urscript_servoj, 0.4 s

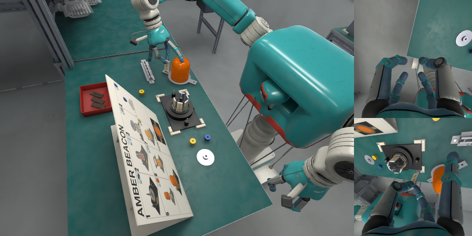R joints 122 72 -105 82 -39 91 -6, 485 -286 947, -22 32 -92, -82 -58 0, 0, tips 0 -7 123, 84 0 118, 0 7 123, -75 0 122. L joints 94 80 -56 117 -68 103 27, 400 289 931, -1 1 -100, 81 -58 -1, 36, tips 0 25 123, 25 0 123, 0 -25 123, -25 0 123. Torso joints 256. Camera 733 271 1398, -30 -51 -81, -90 42 7
servoj([2.1208, 1.2560, -1.8310, 1.4317, -0.6890, 1.5859, -0.1078]) # right
rq_move(255) # right
set_thumb([0.000, -0.007, 0.123]) # right
set_index([0.084, 0.000, 0.118]) # right
set_middle([0.000, 0.007, 0.123]) # right
set_ring([-0.075, 0.000, 0.122]) # right
servoj([1.6427, 1.3909, -0.9861, 2.0371, -1.1818, 1.8033, 0.4706]) # left
rq_move(182) # left
set_thumb([0.000, 0.025, 0.123]) # left
set_index([0.025, 0.000, 0.123]) # left
set_middle([0.000, -0.025, 0.123]) # left
set_ring([-0.025, 0.000, 0.123]) # left
set_torso([0.256])

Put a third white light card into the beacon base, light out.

servoj([2.2803, 1.3844, -1.9370, 1.7725, -0.7724, 1.1881, 0.7677]) # right
set_thumb([0.000, 0.004, 0.116]) # right
set_index([0.084, 0.000, 0.117]) # right
set_middle([0.000, -0.009, 0.113]) # right
